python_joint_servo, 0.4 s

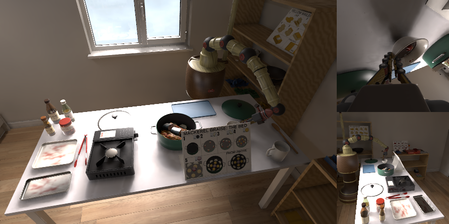R joints -14 69 15 44 -26 86 8, 694 41 62, -39 -55 -74, 36 -83 42, 4. Torso joints 241. Base. Camera 1599 -663 1022, -76 14 -63, 19 98 -1
arm.servo_j([-0.244, 1.197, 0.267, 0.768, -0.453, 1.506, 0.147])
arm.gripper.move(0.004)
torso.move(0.241)
base.move(0.000, 0.000, 0.000)

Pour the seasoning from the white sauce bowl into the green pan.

arm.servo_j([-0.178, 1.121, 0.273, 0.818, -0.459, 1.530, 0.135])
arm.gripper.move(0.000)
